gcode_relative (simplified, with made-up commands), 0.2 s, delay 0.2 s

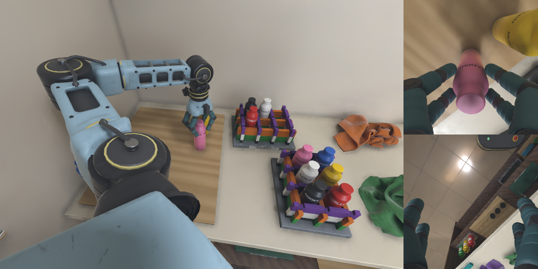R 379 -285 1163, 0 0 -100, 0 100 0, 112, tips 19 -66 131, 19 66 131, -19 66 131, -19 -66 131. L 314 511 997, 0 0 -100, 99 15 0, 33, tips 19 25 131, 19 -25 131, -19 -26 131, -19 26 131. Base. Head 62 45. Camera 90 73 1454, 33 62 -71, 88 -47 0

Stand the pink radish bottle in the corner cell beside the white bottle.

T2 G91 G1 X0.0 Y0.0 Z0.0 A0.0 B0.0 C0.0 S10.1
T2 M100 (thumb) 0.0 -1.6 -0.8
T2 M100 (index) 0.0 3.4 -1.8
T2 M100 (middle) 0.0 3.4 -0.8
T2 M100 (ring) 0.0 -2.6 -0.8
